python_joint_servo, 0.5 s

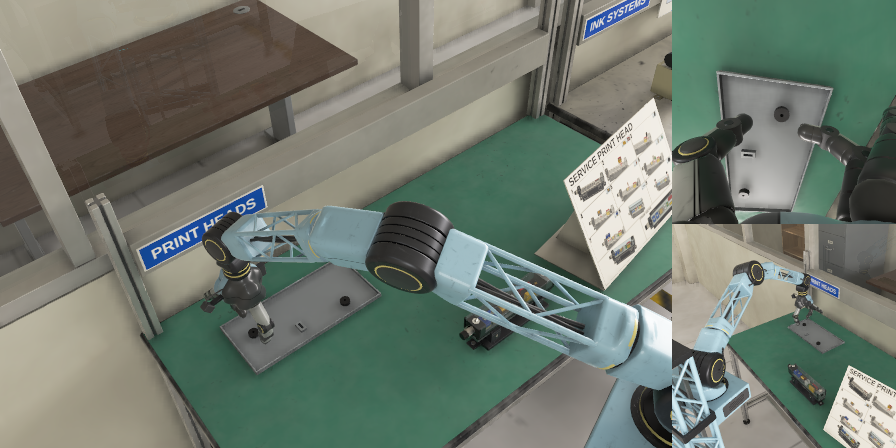R joints -20 62 -22 60 21 60 12, 932 143 54, 3 -1 -100, 97 -23 3, 59, tips 0 -55 176, 30 124 157, 0 27 160, -30 125 157. Torso joints 479. Base. Camera 107 789 1279, 47 -56 -68, -81 -57 -8
arm.servo_j([-0.347, 1.088, -0.382, 1.043, 0.373, 1.045, 0.208])
arm.gripper.move(0.059)
arm.move_thumb(0.000, -0.055, 0.176)
arm.move_index(0.030, 0.124, 0.157)
arm.move_middle(0.000, 0.027, 0.160)
arm.move_ring(-0.030, 0.125, 0.157)
torso.move(0.479)
base.move(0.000, 0.000, 0.000)

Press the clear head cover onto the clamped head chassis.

arm.gripper.move(0.031)
arm.move_thumb(0.000, -0.046, 0.176)
arm.move_index(0.030, 0.115, 0.165)
arm.move_middle(0.000, 0.008, 0.151)
arm.move_ring(-0.030, 0.115, 0.165)
